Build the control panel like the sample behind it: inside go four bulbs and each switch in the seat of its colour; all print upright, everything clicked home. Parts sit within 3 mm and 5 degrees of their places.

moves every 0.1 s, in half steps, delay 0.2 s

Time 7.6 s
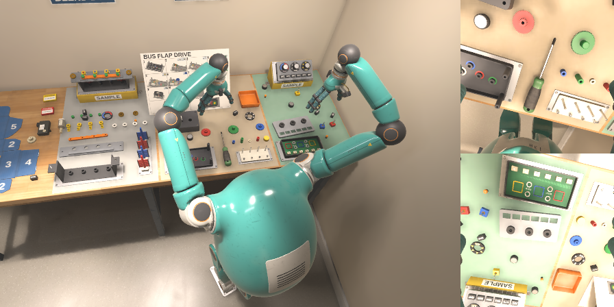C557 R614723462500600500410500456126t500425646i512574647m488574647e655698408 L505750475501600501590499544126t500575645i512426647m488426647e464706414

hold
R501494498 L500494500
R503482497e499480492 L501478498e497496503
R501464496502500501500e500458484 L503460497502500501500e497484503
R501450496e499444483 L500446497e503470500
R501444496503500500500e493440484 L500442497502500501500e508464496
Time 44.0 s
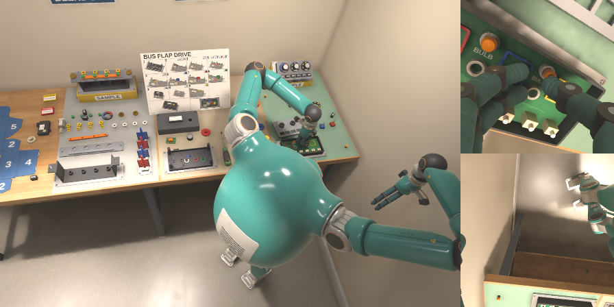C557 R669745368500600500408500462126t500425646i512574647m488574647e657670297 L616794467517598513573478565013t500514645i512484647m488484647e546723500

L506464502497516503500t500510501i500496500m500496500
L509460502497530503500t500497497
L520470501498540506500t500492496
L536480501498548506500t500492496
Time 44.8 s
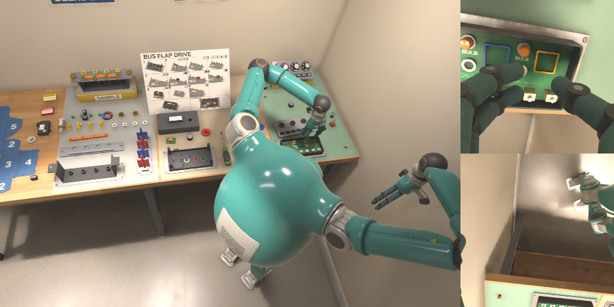C557 R670745369500600500408500462126t500425646i512574647m488574647e657671297 L624784467515599504596485525024t500521646i512480647m488480647e548718499

L551506501500574506500
L551508501502576507500
L550510503503578505500
L548510502505580504500
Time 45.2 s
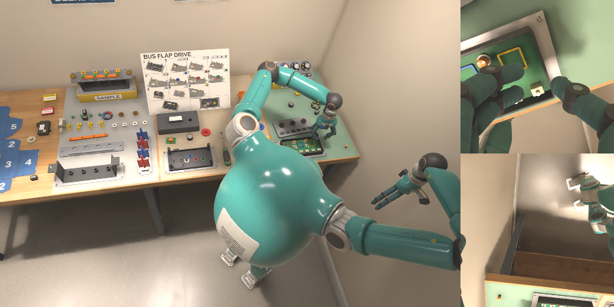C557 R670745369500600500408500462126t500425646i512574647m488574647e657671297 L635784467511599497596489474023t500521645i512480647m488480647e558719497

L548512502505582504500
L550512500506584502500
L550512500506582502500
L550510500507580501500
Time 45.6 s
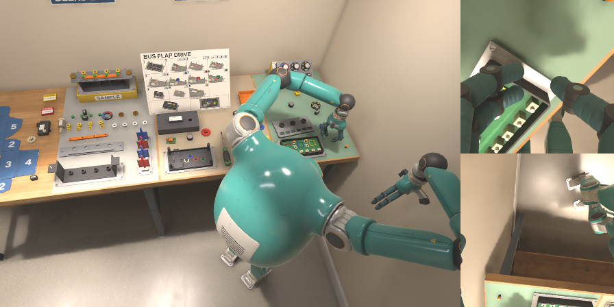C557 R670745369500600500408500462126t500425646i512574647m488574647e657671297 L645786467505600496564494424023t500521645i512480647m488480647e570721491

L550512500506580500500
L548512502506578500500
L547510500507576498500
L543508499505572497500
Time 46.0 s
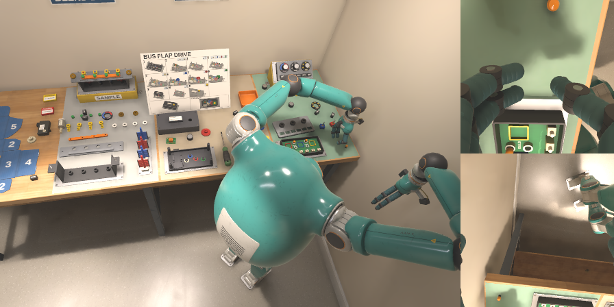C557 R670745369500600500408500462126t500425646i512574647m488574647e657671297 L656789467502600499510498401023t500521645i512480647m488480647e581723484

L538506501505568497500
L536506501505564497500
L530504502504558495500
L524502499503552497500
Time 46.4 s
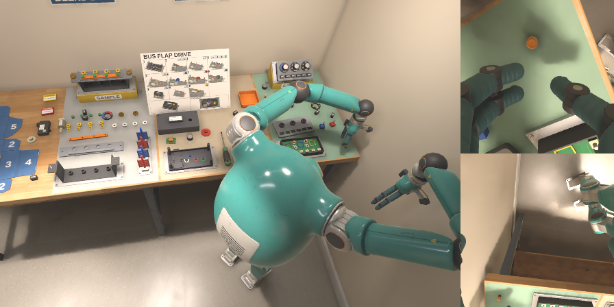C557 R670745369500600500408500462126t500425646i512574647m488574647e657671297 L665790468504600502459503409023t500521645i512480647m488480647e588724476

L521500500503544497500
L517502499503538497500
L510502501501522498500
hold
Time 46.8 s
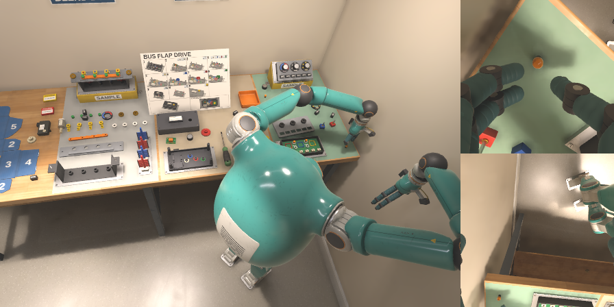C557 R670745369500600500408500462126t500425646i512574647m488574647e657671297 L670790468507600502429506429023t500521645i512480647m488480647e592725472

hold
hold
L496520502498500499500
L496540502
L496548502
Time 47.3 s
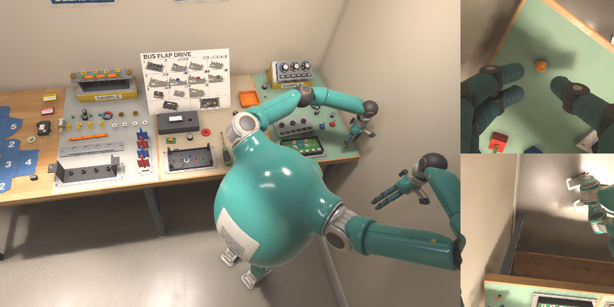C557 R670745369500600500408500462126t500425646i512574647m488574647e657671297 L671790468507600502425507434023t500521645i512480647m488480647e593725471

L497540500
L500524500
hold
hold
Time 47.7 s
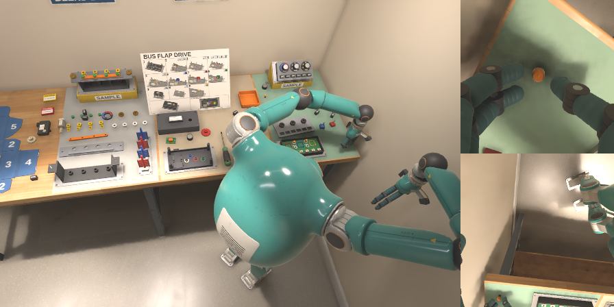C557 R670745369500600500408500462126t500425646i512574647m488574647e657671297 L670799468508600502425507434023t500521645i512480647m488480647e592730471

Lt500496500i500505500m500505500
Lt500495500m500506500
Lt500495500i500505500
Lt500495500i500506500m500506500
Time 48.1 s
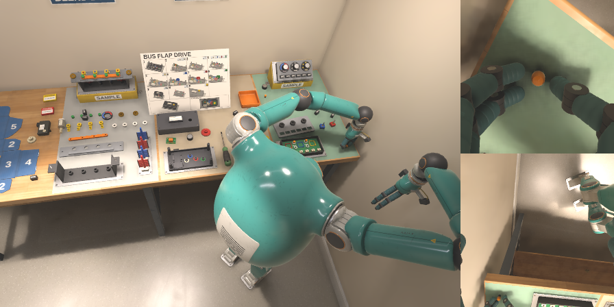C557 R670745369500600500408500462126t500425646i512574647m488574647e657671297 L670800468508600502425507434020t500519645i512482647m488482647e592730471

Lt500495500i500505500m500506500
Lt500495500i500506500m500506500
Lt500495500i500506500m500506500
Lt500499499i500502499m500503499
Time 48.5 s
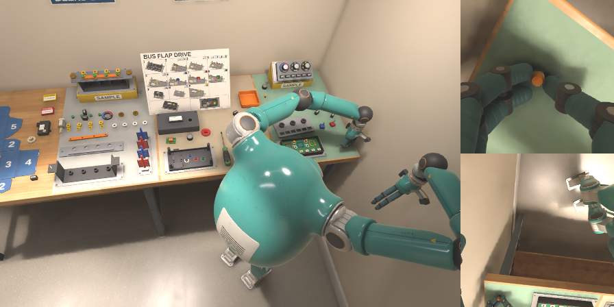C557 R670745369500600500408500462126t500425646i512574647m488574647e657671297 L670800468508600502425507434007t500513646i512488647m488489647e592730471

Lt500496498i500504498m500502499
Lt500493497i500506497m500503498
Lt500491496i500508496m500504497
Lm500504498
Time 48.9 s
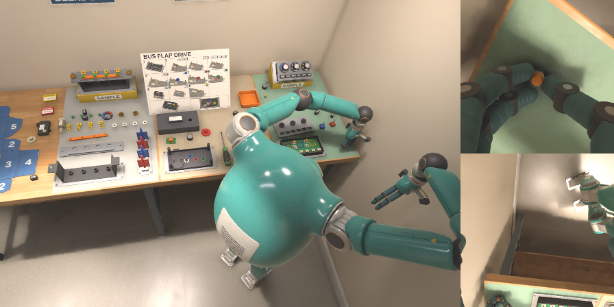C557 R670745369500600500408500462126t500425646i512574647m488574647e657671297 L670800468508600502425507434004t500512645i512489647m488494646e592730471

Lt500493497i500510496m500503499
hold
hold
L500488500
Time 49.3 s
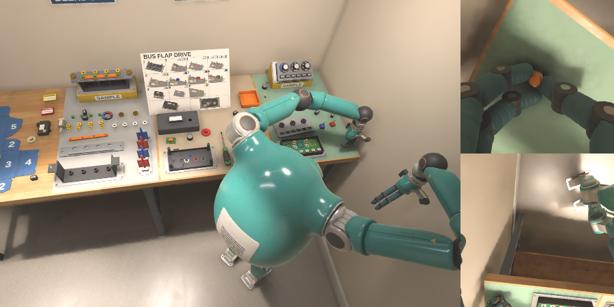C557 R670745369500600500408500462126t500425646i512574647m488574647e657671297 L670800468508600502425507434000t500510645i512488647m488498644e592730471

L500474500
L500458500
L497450500500496500500
L484444497500484500500
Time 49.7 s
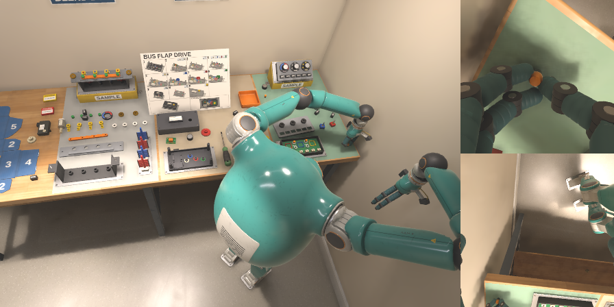C557 R670745369500600500408500462126t500425646i512574647m488574647e657671297 L670796468508600502425507434000t500510645i512488647m488498644e592729472

L465450492500468500500
L445462485500454500500
L429474479500446500500
L420484480500438500500
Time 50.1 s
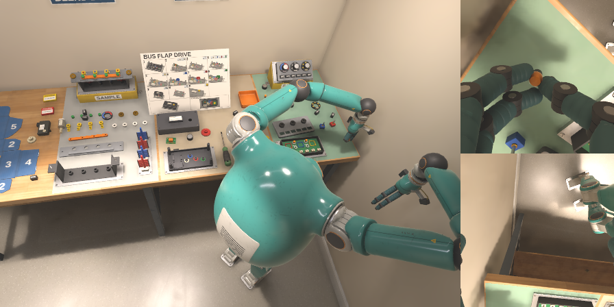C557 R670745369500600500408500462126t500425646i512574647m488574647e657671297 L665785467508600503437507423000t500510645i512488647m488498644e589722476

L419490481500434500500
L419494481500428500500
L419496481500424500500
L418498483502422501500
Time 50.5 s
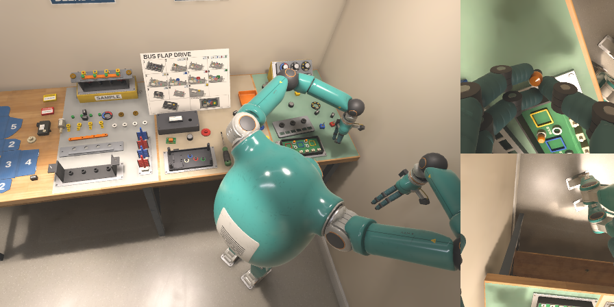C557 R670745369500600500408500462126t500425646i512574647m488574647e657671297 L648782462507600507478508403000t500510645i512488647m488498644e577718486

L419500487502422501500
L420502490500422500500
L420506492500422500500
L423514501502426501500e456496518
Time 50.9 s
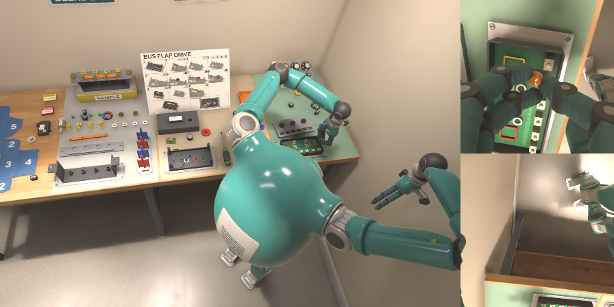C557 R670745369500600500408500462126t500425646i512574647m488574647e657671297 L631781459502599510535509407000t500510645i512488647m488498644e568716492

L427522509502430501500e456498518
L438526511502436501500
L448528509502442501500
L462520505502452501500
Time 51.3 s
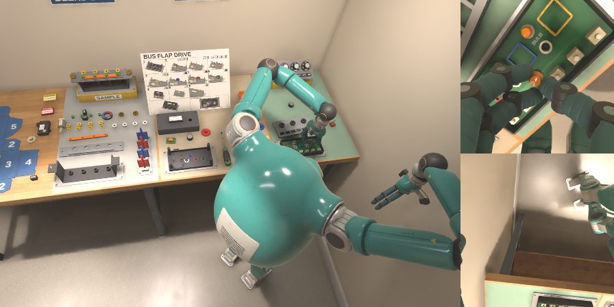C557 R670745369500600500408500462126t500425646i512574647m488574647e657671297 L614785460497599510578509438000t500510645i512488647m488498644e557715496

L472516500500460500500
L484510497500476500500
hold
hold
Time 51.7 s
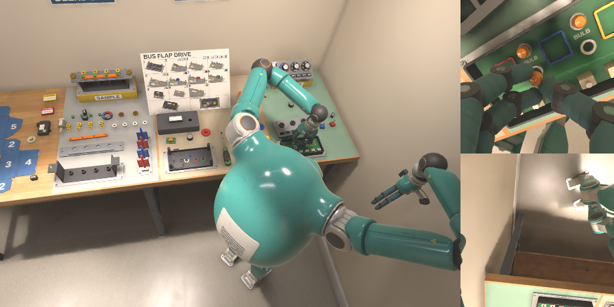C557 R670745369500600500408500462126t500425646i512574647m488574647e657671297 L606789460494599509594509467000t500510645i512488647m488498644e552717499

L498512499
L498524496499500502500
L497524495
L498516496
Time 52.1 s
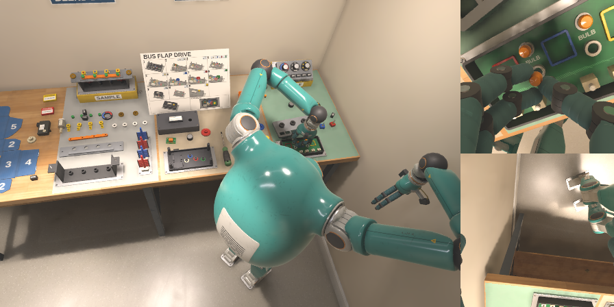C557 R670745369500600500408500462126t500425646i512574647m488574647e657671297 L606791460493599509594509468000t500510645i512488647m488498644e551718499

L498512496
L498510496
L498510496
L500510497t500495498i500511496
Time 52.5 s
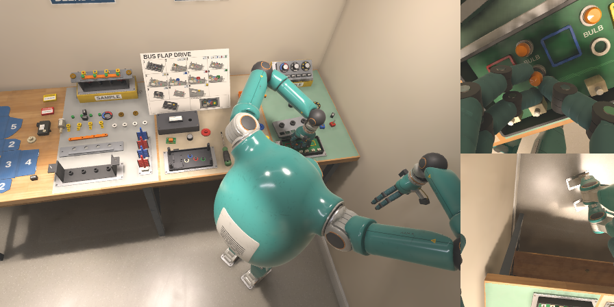C557 R670745369500600500408500462126t500425646i512574647m488574647e657671297 L605795459493599509594510468000t500510645i512488647m488498644e552721499

hold
hold
hold
Lt500497499i500505498
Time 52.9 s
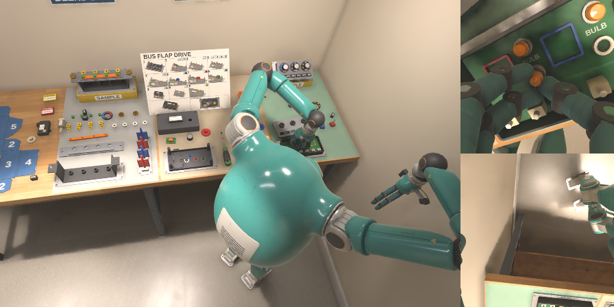C557 R670745369500600500408500462126t500425646i512574647m488574647e657671297 L605796458493599509594510468000t500510645i512489647m488498644e552722499

Lt500499500i500500501
Lt500501500i500498500m500498500
Lt500503499i500498499m500497500
Lt500504499i500497499m500495500
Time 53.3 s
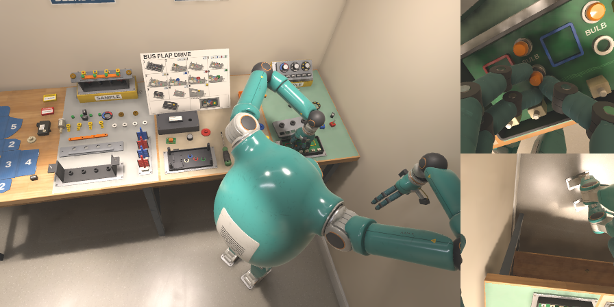C557 R670745369500600500408500462126t500425646i512574647m488574647e657671297 L605796458493599509594510468001t500511645i512487648m488498644e552722498

Lt500504500i500496500m500495501
Li500498500m500493501
Lm500493502
L500492500t500501501m500493502
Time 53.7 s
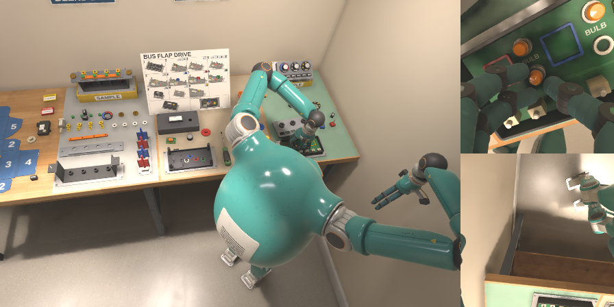C557 R670745369500600500408500462126t500425646i512574647m488574647e657671297 L605796458493599509594510468009t500515645i512484647m488493644e552722498

L500476500
L495470503495500493500
L484476510488502480500t500501500m500498500
L476490516483502470500
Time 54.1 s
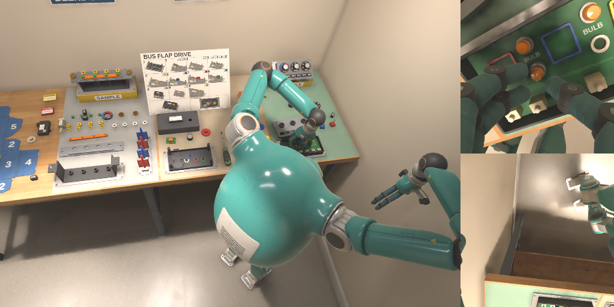C557 R670745369500600500408500462126t500425646i512574647m488574647e657671297 L605793458493599508594509468014t500516646i512484647m488486646e552721499

L472502518480500468500
L477510515484500473500
L489512507492500485500
L497522500
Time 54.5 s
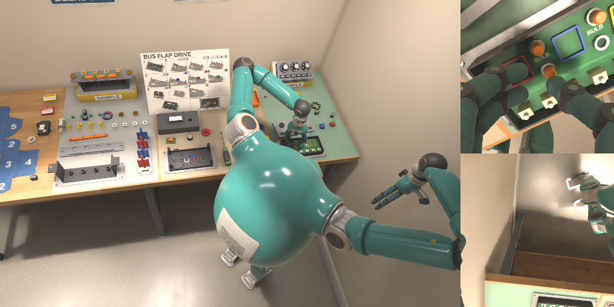C557 R669745369500600500408500462126t500425646i512574647m488574647e657671297 L601791462514599496594485468016t500517646i512484647m488485646e533720502

L500534500
L499536502499500502500
L499534502
L500532500e517512501
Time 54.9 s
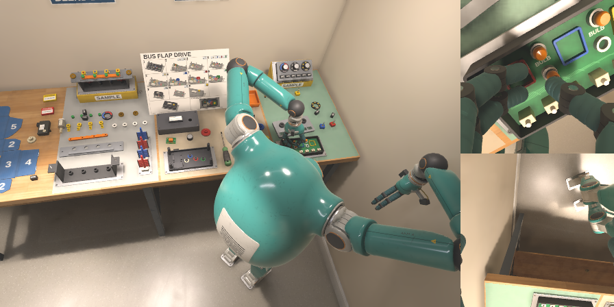C557 R670745368500600500408500462126t500425646i512574647m488574647e657671297 L601794462521598494592479468014t500515644i512484647m488484646e526721502

L504532498t500503504
L504530498
L500530500t500507506
Lt500510507
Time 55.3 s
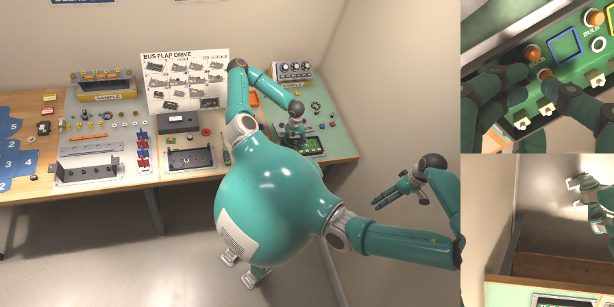C557 R669745368500600500408500462126t500425646i512574647m488574647e657670297 L603794461522597493592477468010t500511642i512484647m488484646e526721502

Lt500513507
Lt500514508
L492526504t500516508
L484518507t500517508
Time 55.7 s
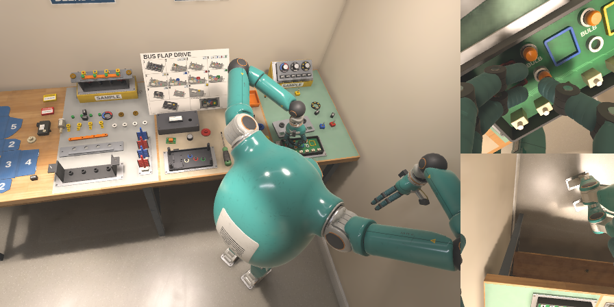C557 R669745368500600500408500462126t500425646i512574647m488574647e657670297 L603794461521597493592478468009t500510642i512484647m488484646e527722502

L484502507t500517507
L492482504
L494462516502494507500t500513502i500497500m500496500
L488448545504488508500t500498497
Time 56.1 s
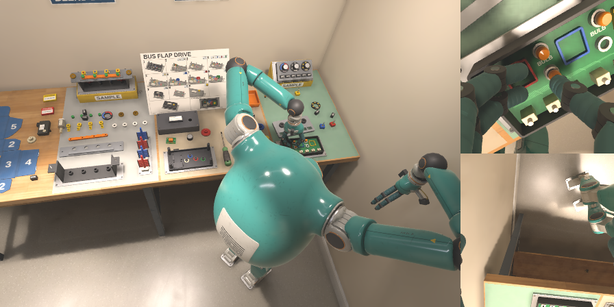C557 R670745369500600500408500462126t500425646i512574647m488574647e657671297 L600793462519598493593479468023t500524649i512484647m488484646e525720502

L478460576504484508500t500493496
L471482596504482508500t500492496
L468498606502482510500
L468506609502484510500t500498499e465486492
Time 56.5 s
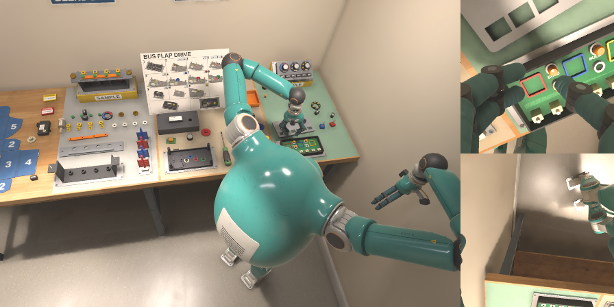C557 R670745368500600500408500462126t500425646i512574647m488574647e657671296 L597784474515599497596484477026t500524647i512481647m488481646e520714501

L469510608504484508500
L468512606504482508500
L466516608502482510500
L468518609502482510500
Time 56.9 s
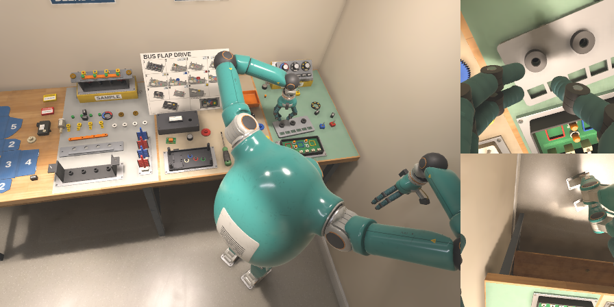C557 R670745369500600500408500462126t500425646i512574647m488574647e657670297 L589785497509600500599491489023t500521646i512481647m488481646e512712499

L468518609502484510500
L468516609502484510500
L470514603502482510500
L471512596502482510500
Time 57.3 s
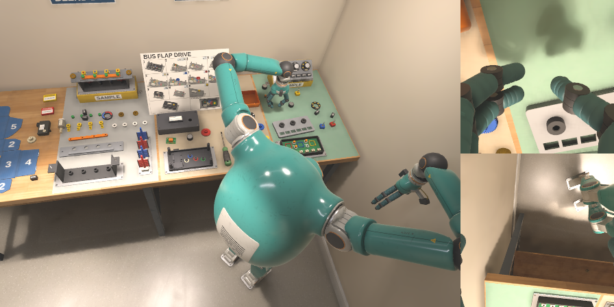C557 R670745369500600500408500462126t500425646i512574647m488574647e657670297 L582788521502600502600498502023t500521646i512481647m488481646e511713499

L476508582502484510500
L483504564501484508500
L490502539502486507500
L497502516
